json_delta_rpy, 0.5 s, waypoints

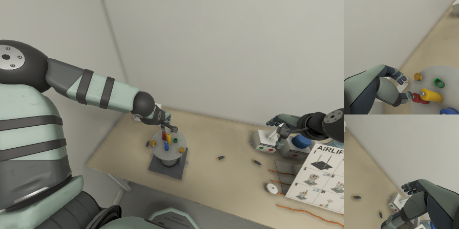R 454 -249 361, 1 0 -100, 100 0 1, 81, tips 13 -10 103, 18 89 104, 3 90 105, -11 90 102. L 462 150 256, -1 0 -100, -100 1 1, 27, tips 11 -21 104, 20 -60 105, 6 -60 105, -8 -34 55. Base. Camera 127 20 718, 66 19 -73, 28 -96 0

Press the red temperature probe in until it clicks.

{"right": {"position": {"x": 1.7, "y": 0.5, "z": -0.3}, "rotation": {"roll": -0.1, "pitch": 0.1, "yaw": 0.0}}, "left": {"position": {"x": 18.2, "y": 23.0, "z": 34.3}, "rotation": {"roll": 0.2, "pitch": 0.0, "yaw": 0.0}, "grip": 0.49, "thumb": {"thumb_x": 2.3, "thumb_y": 8.5, "thumb_z": 1.3}, "index": {"index_x": 0.0, "index_y": -4.0, "index_z": 0.0}, "middle": {"middle_x": 0.0, "middle_y": -4.0, "middle_z": 0.0}, "ring": {"ring_x": 0.0, "ring_y": -0.2, "ring_z": -0.1}}, "base": {"forward": 0.2, "left": 0.0, "turn_left": 0.0}}
